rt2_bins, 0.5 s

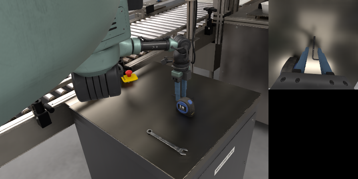R 529 116 852, 0 0 -100, 100 -1 0, 32. Camera -175 -388 1420, 56 65 -51, 71 -70 -10

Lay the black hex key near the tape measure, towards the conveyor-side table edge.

0 128 128 128 128 128 128 255
